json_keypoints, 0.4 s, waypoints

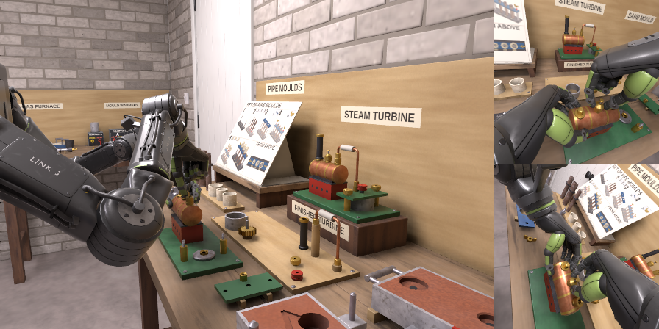R 457 14 977, 1 0 -100, 70 72 1, 3, tips 9 34 125, 21 60 126, 7 45 70, -9 41 62, -22 40 56. L 458 57 939, 1 -69 -72, -100 -1 0, 44, tips 15 -16 124, 21 -74 125, 4 -75 125, -13 -69 122, -27 -71 109. Camera 252 -819 1196, 40 90 -18, 91 -41 -1
{"right": {"points": [456.1, 13.9, 1097.5, 449.0, 6.0, 977.4, 465.1, 22.6, 977.6], "thumb": [9.4, 34.5, 124.7], "index": [20.8, 60.4, 125.8], "middle": [6.6, 44.9, 70.0], "ring": [-9.5, 41.0, 62.2], "little": [-21.6, 40.3, 56.1]}, "left": {"points": [457.1, 139.6, 1025.4, 426.4, 56.2, 938.7, 490.0, 57.0, 938.8], "thumb": [15.4, -16.2, 124.1], "index": [21.3, -74.2, 125.2], "middle": [3.8, -75.4, 125.5], "ring": [-12.7, -69.4, 121.6], "little": [-27.4, -71.1, 109.2]}}

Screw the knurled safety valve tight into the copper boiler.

{"right": {"points": [455.9, 13.7, 1097.8, 448.5, 5.5, 977.7, 465.4, 22.9, 977.9], "thumb": [16.4, 31.8, 124.8], "index": [15.1, 62.9, 125.7], "middle": [6.6, 44.8, 70.0], "ring": [-9.5, 41.0, 61.9], "little": [-21.4, 40.4, 55.7]}, "left": {"points": [457.0, 139.2, 1025.5, 433.7, 56.0, 938.8, 482.4, 56.6, 938.8], "thumb": [15.8, -30.3, 122.1], "index": [20.9, -67.4, 124.2], "middle": [4.1, -69.7, 124.0], "ring": [-12.3, -68.3, 121.7], "little": [-27.4, -70.9, 109.2]}}
